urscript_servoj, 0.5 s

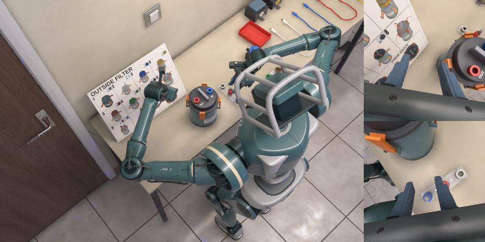R joints 75 68 -91 131 -101 54 -3, 362 -160 141, 17 44 -88, 92 -40 -3, 36. L joints 76 48 -71 108 -94 64 -8, 501 98 245, 29 -53 -80, -90 -43 -4, 50. Torso joints 430. Base. Camera -220 553 1655, 36 -25 -90, -65 -76 -5
servoj([1.3012, 1.1916, -1.5887, 2.2891, -1.7714, 0.9443, -0.0584]) # right
rq_move(172) # right
servoj([1.3186, 0.8336, -1.2305, 1.8808, -1.6443, 1.1242, -0.1345]) # left
rq_move(139) # left
set_torso([0.430])
set_base([0.000, 0.000, 0.0000])

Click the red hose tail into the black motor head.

servoj([1.0746, 1.1944, -1.5935, 2.2918, -2.3875, 0.8505, 0.6979]) # right
servoj([1.4322, 1.0729, -1.2690, 2.1873, -1.8723, 1.3920, -0.0248]) # left
rq_move(186) # left
